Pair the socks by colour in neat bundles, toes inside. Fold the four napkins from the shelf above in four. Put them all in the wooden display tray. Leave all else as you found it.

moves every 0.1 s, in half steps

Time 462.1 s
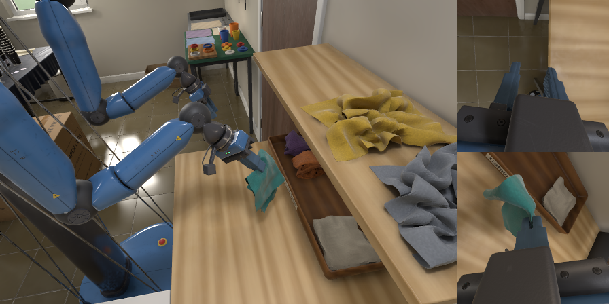C541 R512622371567574497567438460003e406604335 L474635466547588499497500400036e377604434

R533498507492482489500
R539498508488480486500
R539498508488480486500
R539498508488480486500
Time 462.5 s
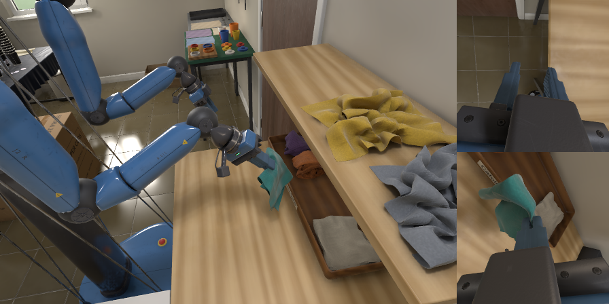C541 R520622373574568502566429475003e408603336 L474635466547588499497500400036e377604434

R539496508488480486500
R539496510488480486500
R537498509490480486500
R537498509490480486500
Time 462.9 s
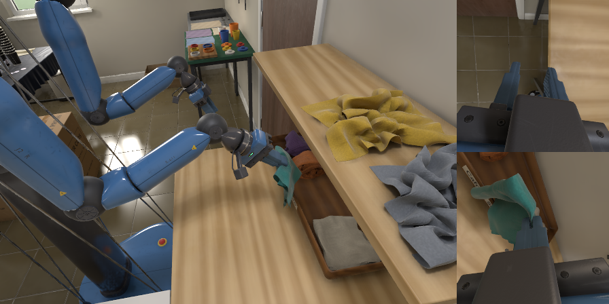C541 R529622375580560508561421492003e411603337 L474635466547588499497500400036e377604434

R541498508488482488500
R555502510491488491500
R569506510495494495500
R575506511496496497500
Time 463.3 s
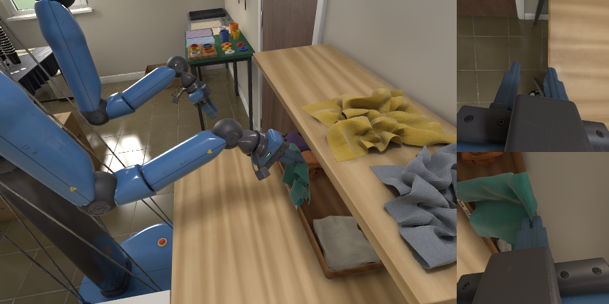C541 R541622377583555512555417503003e420601339 L474635466547588499497500400036e377604434

R577508511497498495500
R577508511495498495500
R573508511494496497500
R567514510
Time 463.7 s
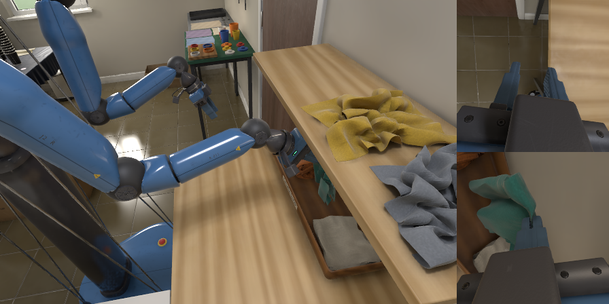C541 R557624379584553511553415507003e434596344 L474635466547588499497500400036e377604434

R561522509500500502500
R559528509499500504500
R555526508499500506500
R532514505
